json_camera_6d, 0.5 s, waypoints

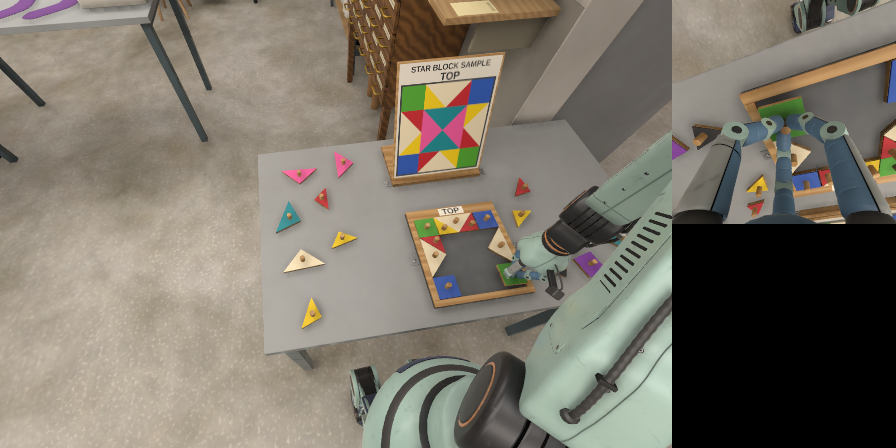R 429 113 712, 0 51 86, -78 -54 32, 7, tips 0 -9 146, 10 6 146, -12 7 146. Base. Head -8 60. Camera 722, 0 -50 -87
{"arm": {"position": [0.429, 0.113, 0.712], "rotation": [-0.631, 0.669, -0.393, -0.776, -0.543, 0.320], "gripper": 0.007, "thumb": [0.000, -0.009, 0.146], "index": [0.010, 0.006, 0.146], "middle": [-0.012, 0.007, 0.146]}, "base": [0.000, 0.000, 0.000], "head": [-0.141, 1.048]}

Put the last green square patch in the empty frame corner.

{"arm": {"position": [0.432, 0.117, 0.714], "rotation": [-0.610, 0.683, -0.402, -0.793, -0.526, 0.308], "gripper": 0.000, "thumb": [0.000, 0.000, 0.141], "index": [-0.003, -0.002, 0.138], "middle": [0.001, -0.001, 0.139]}, "base": [0.000, 0.000, 0.000], "head": [-0.141, 1.048]}
